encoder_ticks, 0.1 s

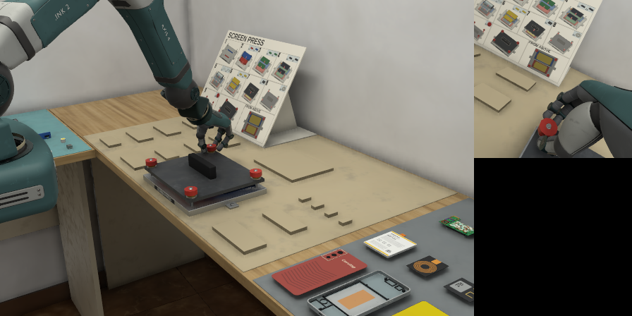R joints -26 56 96 -15 32, 629 317 54, 2 37 -93, 100 3 3, 25, tips 14 27 124, 25 66 126, 6 67 125. Torso joints 689. Base. Camera -45 -924 568, 48 80 -36, 85 -53 -3
1747,2681,3136,1879,2412,25,14,27,124,25,66,126,6,67,125,689,0,0,2048

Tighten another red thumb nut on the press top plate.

1733,2678,3082,1989,2120,29,12,25,123,25,68,125,6,69,124,689,0,0,2048
